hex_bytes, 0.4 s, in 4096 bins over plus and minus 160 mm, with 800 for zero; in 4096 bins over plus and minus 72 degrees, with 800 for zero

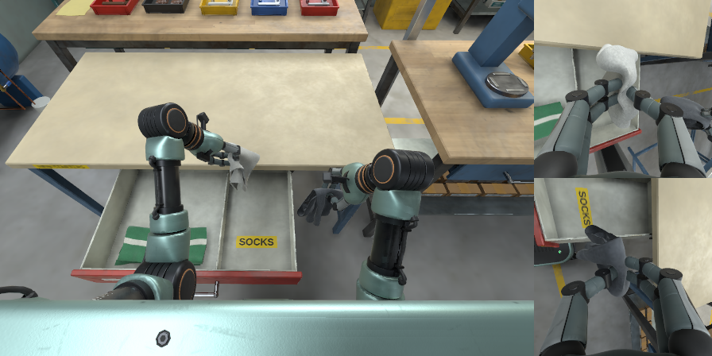R 163 542 301, -26 91 34, 5 -34 94, 5, tips 0 -13 144, 12 10 145, -12 9 147. L -101 543 407, 44 86 27, 90 -44 -7, 5, tips 0 12 145, 12 -9 146, -12 -9 146. Base. Head 0 58. Camera 1509, 0 85 53, 100 0 0

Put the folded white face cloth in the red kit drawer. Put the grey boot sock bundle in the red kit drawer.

7D681C816803804802FFF80080080080080080080080080081F8168278047FD800FFF8008008008008008008008008007B28FA7FA800800
